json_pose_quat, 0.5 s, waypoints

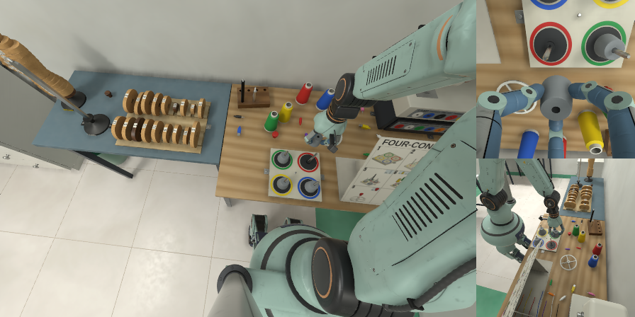R 365 -34 158, 4 -4 -100, 51 86 -2, 32, tips 0 -23 146, 22 13 146, -21 13 146. Base. Camera 29 216 740, 36 4 -93, 11 -99 0
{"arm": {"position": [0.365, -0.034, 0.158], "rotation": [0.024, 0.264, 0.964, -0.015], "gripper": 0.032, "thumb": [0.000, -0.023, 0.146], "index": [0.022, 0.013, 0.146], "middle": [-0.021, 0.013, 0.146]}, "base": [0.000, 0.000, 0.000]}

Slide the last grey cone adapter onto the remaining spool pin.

{"arm": {"position": [0.327, -0.046, 0.158], "rotation": [0.018, 0.330, 0.944, -0.019], "gripper": 0.017, "thumb": [0.000, -0.013, 0.142], "index": [0.009, 0.004, 0.140], "middle": [-0.009, 0.005, 0.141]}}
